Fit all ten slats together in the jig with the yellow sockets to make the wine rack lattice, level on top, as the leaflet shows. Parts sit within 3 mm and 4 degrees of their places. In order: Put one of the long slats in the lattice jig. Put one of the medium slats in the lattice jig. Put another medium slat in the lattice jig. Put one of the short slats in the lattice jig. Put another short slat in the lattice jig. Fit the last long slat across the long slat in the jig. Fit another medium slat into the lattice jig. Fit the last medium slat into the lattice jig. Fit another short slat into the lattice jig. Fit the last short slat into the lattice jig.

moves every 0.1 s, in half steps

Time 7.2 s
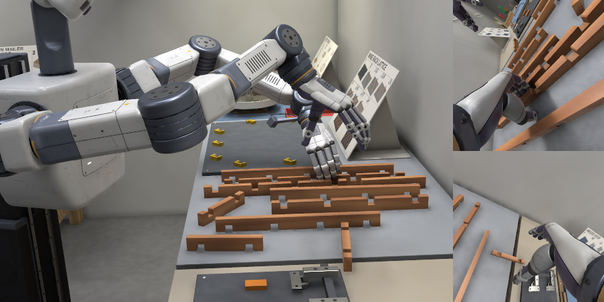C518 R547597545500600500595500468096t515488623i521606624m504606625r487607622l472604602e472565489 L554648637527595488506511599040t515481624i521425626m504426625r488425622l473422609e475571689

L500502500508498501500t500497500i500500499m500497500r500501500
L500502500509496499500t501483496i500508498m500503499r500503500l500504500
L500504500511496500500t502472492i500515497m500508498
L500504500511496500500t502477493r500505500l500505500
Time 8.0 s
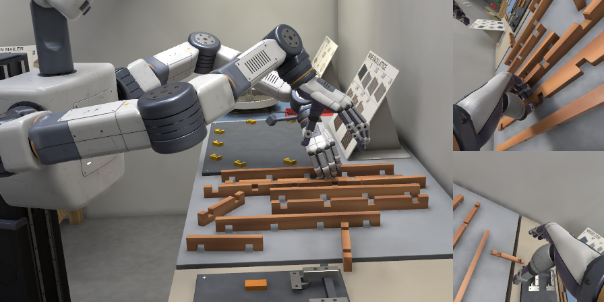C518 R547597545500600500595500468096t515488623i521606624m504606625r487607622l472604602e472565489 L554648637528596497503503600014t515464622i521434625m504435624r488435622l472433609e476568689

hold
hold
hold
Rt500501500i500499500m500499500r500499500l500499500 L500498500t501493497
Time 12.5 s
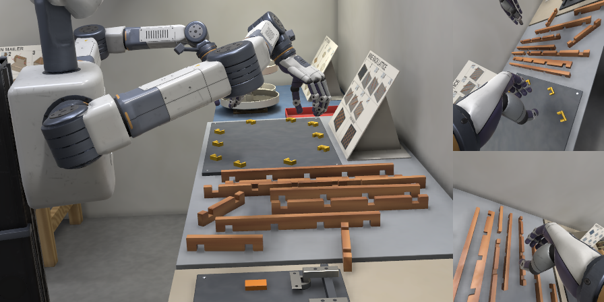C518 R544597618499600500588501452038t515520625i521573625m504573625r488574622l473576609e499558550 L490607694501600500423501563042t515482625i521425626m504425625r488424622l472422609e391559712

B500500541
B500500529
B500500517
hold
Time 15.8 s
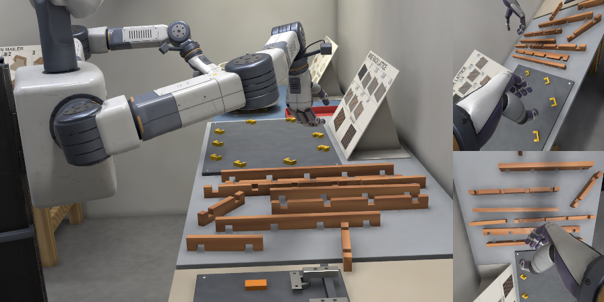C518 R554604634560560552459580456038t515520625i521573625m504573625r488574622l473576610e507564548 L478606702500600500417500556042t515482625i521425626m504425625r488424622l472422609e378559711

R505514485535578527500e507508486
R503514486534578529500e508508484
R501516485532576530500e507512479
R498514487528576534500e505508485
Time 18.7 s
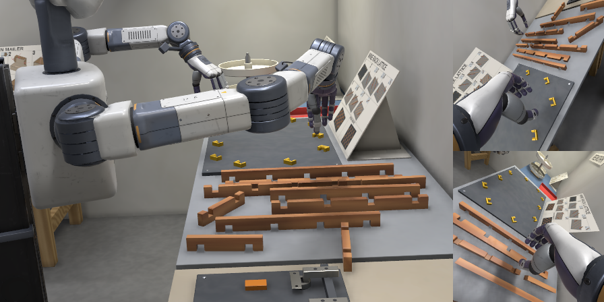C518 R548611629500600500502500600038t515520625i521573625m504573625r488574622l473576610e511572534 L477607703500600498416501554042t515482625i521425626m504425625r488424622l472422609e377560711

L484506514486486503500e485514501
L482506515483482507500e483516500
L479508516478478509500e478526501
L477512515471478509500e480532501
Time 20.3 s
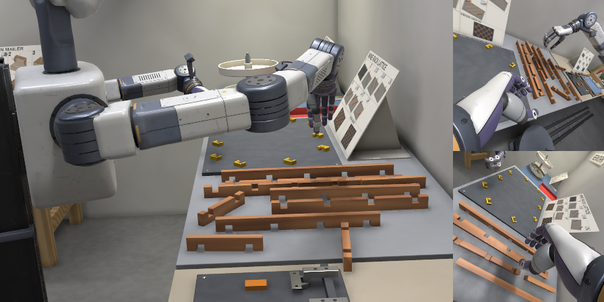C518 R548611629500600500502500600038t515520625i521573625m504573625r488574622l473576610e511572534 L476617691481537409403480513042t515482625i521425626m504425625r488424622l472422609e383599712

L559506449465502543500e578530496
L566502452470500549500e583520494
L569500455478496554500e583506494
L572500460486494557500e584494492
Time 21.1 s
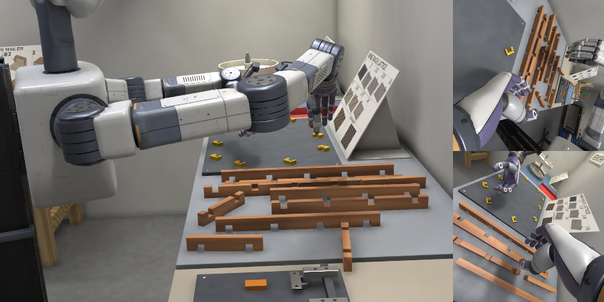C518 R548611629500600500502500600038t515520625i521573625m504573625r488574622l473576610e511572534 L502615675476500403437424516042t515482625i521425626m504425625r488424622l472422609e416599709

L560486475513484552500e567454486
L555482482515484548500e561446484
L550482486517482542500e555450484
L546480491519482536500e545450482
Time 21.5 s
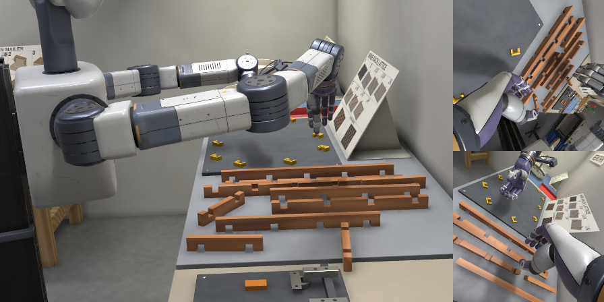C518 R548611629500600500502500600038t515520625i521573625m504573625r488574622l473576610e511572534 L516612671489504401468405500042t515482625i521425626m504425625r488424622l472422609e429589706

R500500500 L540480495520480533500e542452483
L534478500517482529500e534454482
L527480501516482525500e527458484
L525480502516484521500e523466485
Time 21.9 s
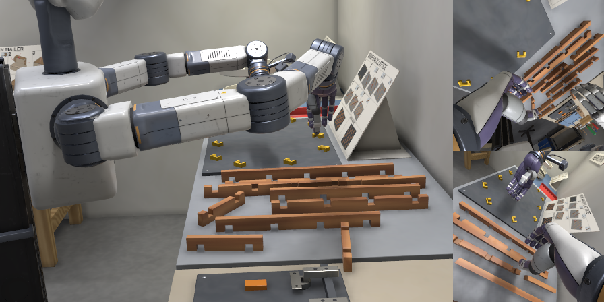C518 R548611629500600500502500600038t515520625i521573625m504573625r488574622l473576610e511572534 L523608671500515401489402485042t515482625i521425626m504425625r488424622l472422609e437580703

L519482505514486516500e519468488
L514486503509490510500e510476491
L509490503506492506500e508484495
L506496502505496504500e506492496
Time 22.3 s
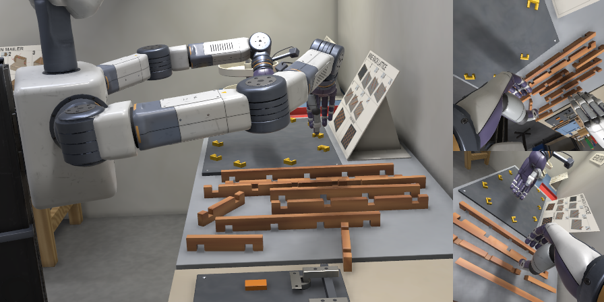C518 R548611628500600500502500600038t515520625i521573625m504573625r488574622l473576610e511572534 L525606671505521402496402479042t515482625i521425626m504425625r488424622l472422609e439575701

L502498501
hold
hold
R501500503
R508500513
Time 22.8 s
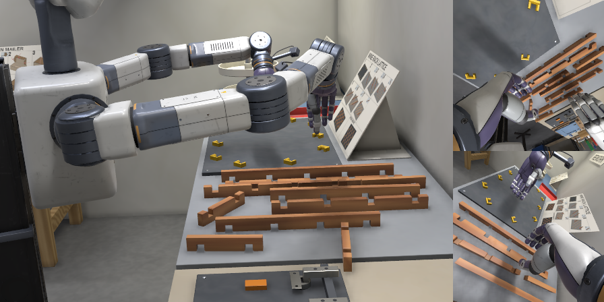C518 R548611629500600500502500600038t515520625i521573625m504573625r488574622l473576610e511572534 L526605671505522403497403478042t515482625i521425626m504425625r488424622l472422609e440574700

R516504527
R521524537500498500500
R520548539
R515580529
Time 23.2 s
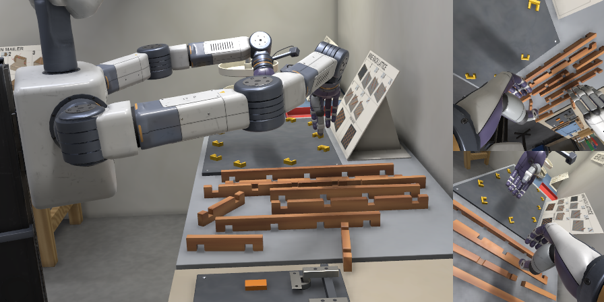C518 R552615635500600500501500600038t515520625i521573625m504573625r488574622l473576610e509575544 L526606671505522403497403478042t515482625i521425626m504425625r488424622l472422609e440574700

R511600517498500499500
R507600505
R504588501
R500570500
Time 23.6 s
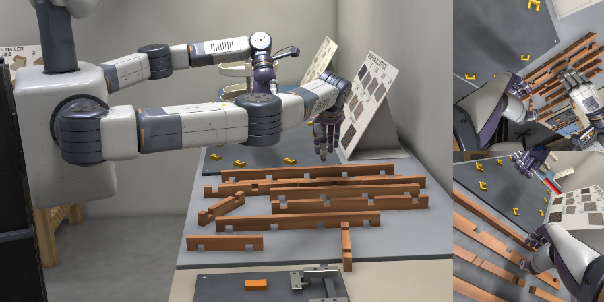C518 R553635637500600499501501600038t515520625i521573625m504573625r488574622l473576610e508585548 L526606671505522403497403478042t515482625i521425626m504425625r488424622l472422609e440574700

R499550502
R500530500
R500518500
hold
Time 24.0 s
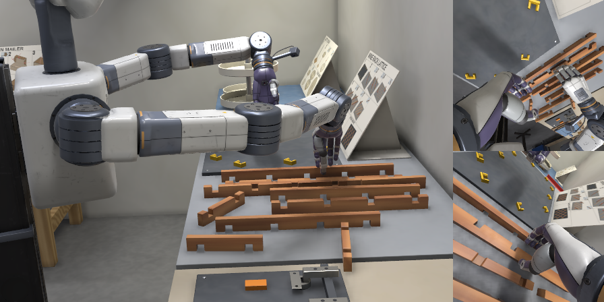C518 R553642637500600500501500600038t515520625i521573625m504573625r488574622l473576610e508589548 L526606671505522403497403478042t515482625i521425626m504425625r488424622l472422609e440574700

hold
hold
hold
R500504500
R500508500
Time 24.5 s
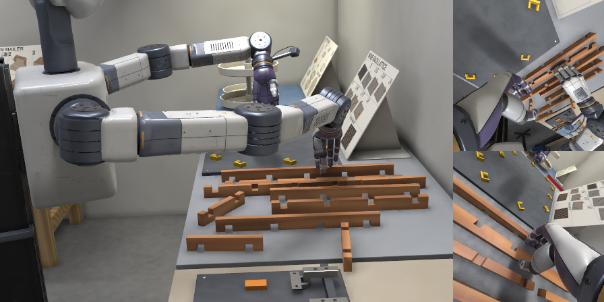C518 R553643637500600500501500600038t515520625i521573625m504573625r488574622l473576610e508589548 L526606671505522403497403478042t515482625i521425626m504425625r488424622l472422609e440574700

R500510500
R500510500
R500512500
R500514500
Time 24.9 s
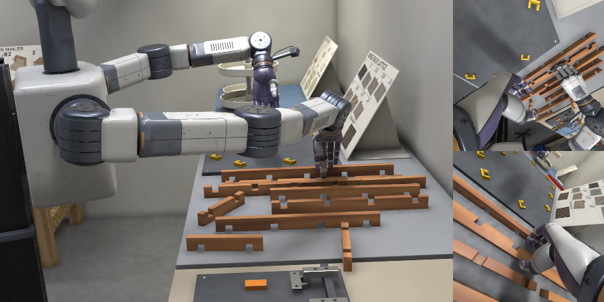C518 R553645637500600500501500600038t515520625i521573625m504573625r488574622l473576610e507590548 L526606671505522403497403478042t515482625i521425626m504425625r488424622l472422609e440574700

R500514500
R500512500
R500512500
R500512500
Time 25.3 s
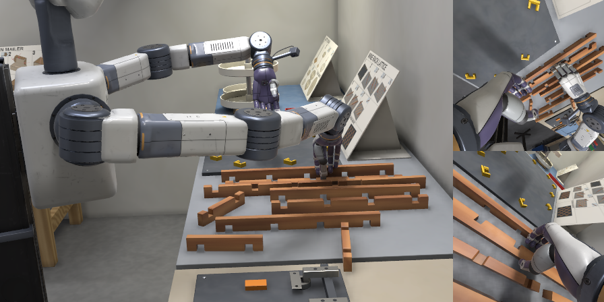C518 R553648637500600500501500600038t515520625i521573625m504573625r488574622l473576610e507591549 L526606671505522403497403478042t515482625i521425626m504425625r488424622l472422609e440574700

R500512500
R500512500
R500512500
R500512500m500501500
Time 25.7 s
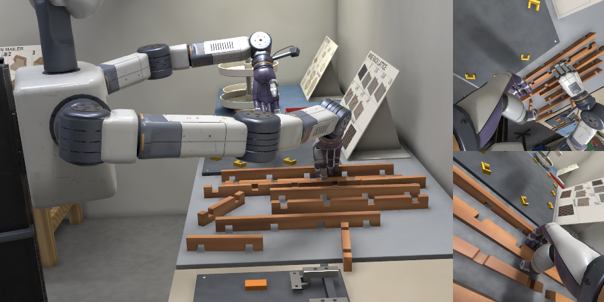C518 R553650637500600500501500600037t515520625i521573625m504573625r488574622l473576610e507593549 L526606671505522403497403478042t515482625i521425626m504425625r488424622l472422609e440574700

hold
hold
hold
Rt501508500i500493500m500493500
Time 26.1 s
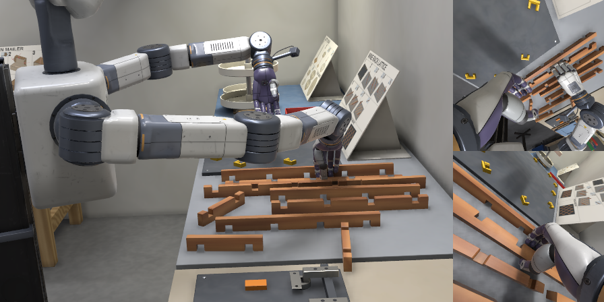C518 R553651637500600500501500600037t515521625i521573625m504573625r488574622l473576610e507593549 L526606671505522403497403478042t515482625i521425626m504425625r488424622l472422609e440574700

Rt501515500i501494501m499492500
Rt501518498i501488497m500489496
Rt501521496i501488497m500489496
Rt501523495
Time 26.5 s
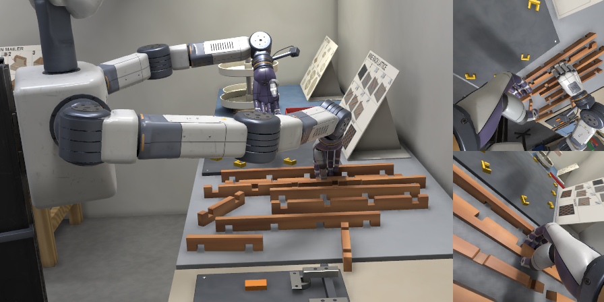C518 R553650637500600500501500600026t516526626i523568625m503567625r488574622l473576610e507593549 L526606671505522403497403478042t515482625i521425626m504425625r488424622l472422609e440574700

Rt500523495m501489496
R500502500
hold
Rm500489495
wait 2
R500490500 L501504496
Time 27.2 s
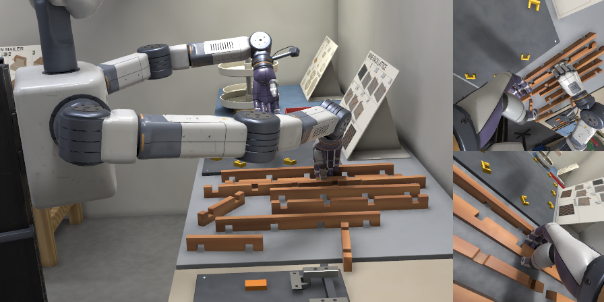C518 R553650637500600499501501600026t516526627i523568625m503567625r488574622l473576610e507593549 L526605671505522403497403478042t515482625i521425626m504425625r488424622l472422609e440574700

R500474500 L501506492
R500452500502500501500 L501510485
R500436500 L500512481
R500418500502498501500 L500516477
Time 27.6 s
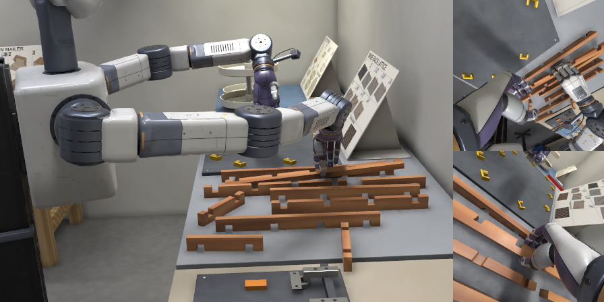C518 R553644637500600500501500600026t515526627i523567625m503567624r488574622l473576610e508589548 L526607669505522403497403478042t515482625i521425626m504425625r488424622l472422609e439575701

R496408499504498499500 L499520472
R489404496511496500500 L502522471
R479410494516494502500 L503520469
R469434493523492502500 L503518469498498499500
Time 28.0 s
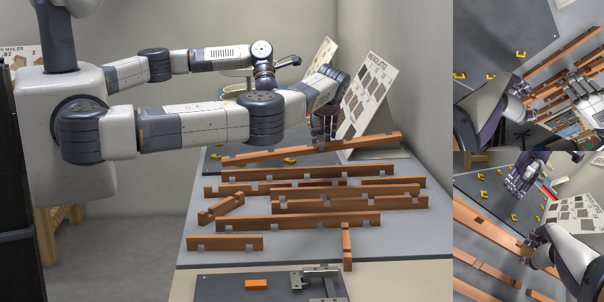C518 R551624637500600507498493600026t515525627i523567625m503567624r488574622l473576610e510581542 L526611663505522403497403478042t515482625i521425626m504425625r488424622l472422609e439577701

R458462491527492501500 L500520470
R457486491527492501500 L501518475
R463496491525492501500 L502514477
R470500494519494500500 L500512483
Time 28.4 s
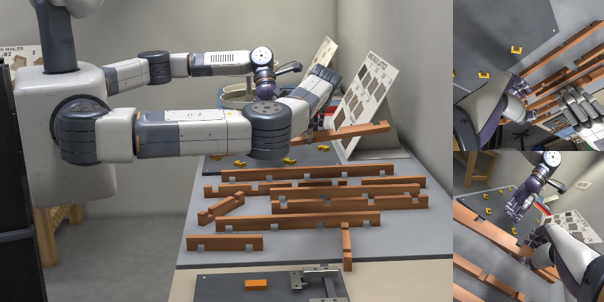C518 R543619636499597525493475597026t515525627i523567625m503567624r488574622l473576610e512585529 L527615657506521403497402478042t515482625i521425626m504425625r488424622l472422609e439579701

R479502494513494500500 L500510487
R485500499508496501500 L500506494
R494500500
L501502498
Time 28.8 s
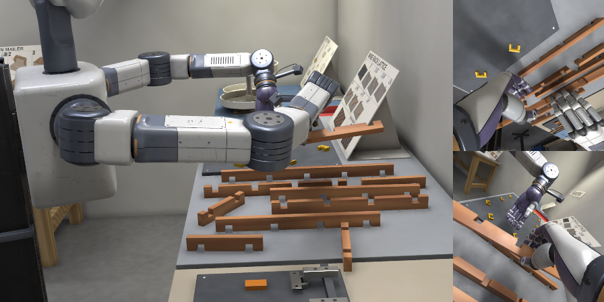C518 R540619636498595531490469595026t515525627i523567625m503567624r488574622l473576610e512588525 L527616656506521403497402478042t515482625i521425626m504425625r488424622l472422609e439580701

hold
R498500499502500501500 L498500499
hold
hold
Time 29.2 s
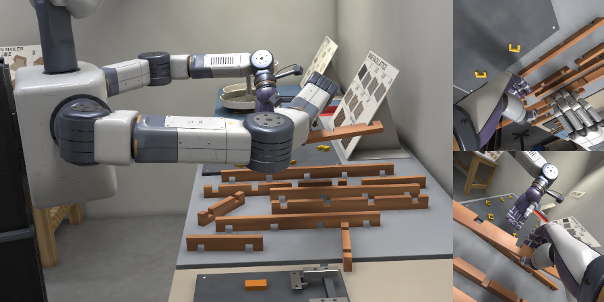C518 R540619636498595532490468594026t515525627i523567625m503567624r488574622l473576610e512589524 L527617656506521403497402478042t515482625i521425626m504425625r488424622l472422609e439580701

L500502487503500497500t500494500i500505500m500505500r500505500l500504500e500492500
L501506475506500494500e499490502
L499508468508502490500t500498500i500502500m500501500r500504500l500505500
L499508468506502489500t501492498i500505499m500502499
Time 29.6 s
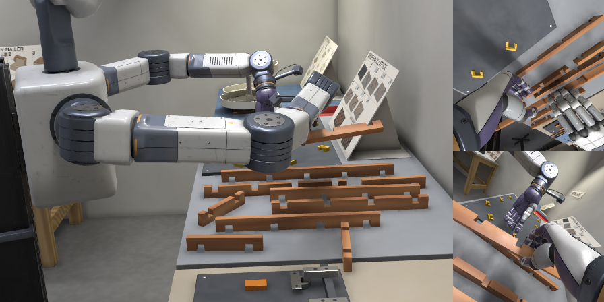C518 R540619636498595532490468594026t515525627i523567625m503567624r488574622l473576610e511589524 L527618651507525403493403475033t515477625i521429626m504429625r488429622l472427609e438578701

R500500500 L499508468506500489500t500499500i500501500m500502500r500501500
L501508468507500492500m500502500
L501508468505500493500
L502510465
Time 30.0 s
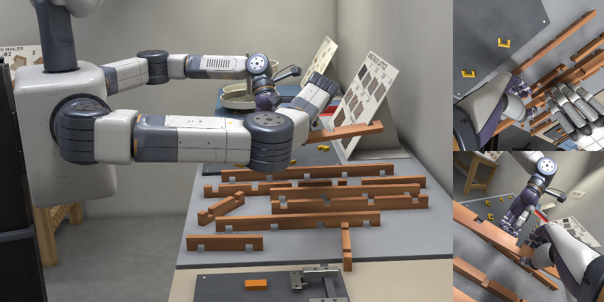C518 R540619636498595532490468594026t515525627i523567625m503567624r488574622l473576610e511589524 L527619645508528404487405471030t515475624i521431626m504431625r488430622l472428609e438579702

L503512463
L503510463
L501508475
L501504485
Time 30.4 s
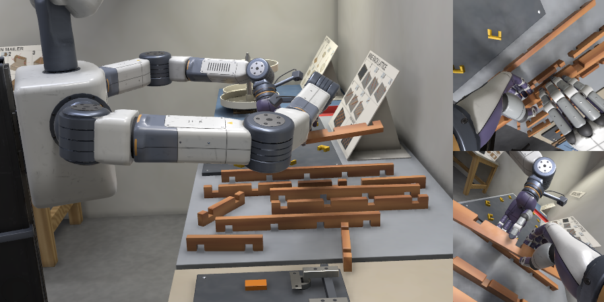C518 R540619636498595532490468594026t515525627i523567625m503567624r488574622l473576610e511589524 L527621638508528404487405471030t515476625i521431626m504431625r488430622l472428609e440580700

hold
L501500498
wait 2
Lt501488500i501505500m500506501
Lt502483498i500512497m500511496
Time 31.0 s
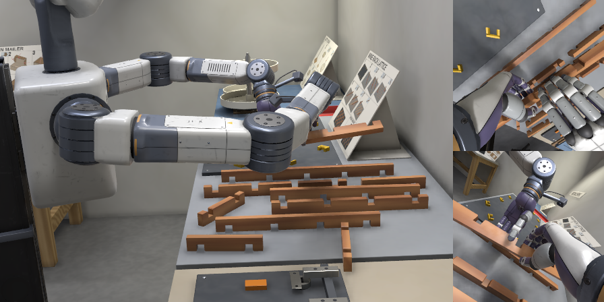C518 R540619636498595532490468594026t515525627i523567625m503567624r488574622l473576610e511589524 L527622637508528404487405471026t515473625i522432626m504432626r488430622l472428609e440580700

Lt502482497i500512497m500511496
Lt503480494i499511496m500511495
Lt503478493i499511496m501510495
Lt502477492m501510495
Lt501477491
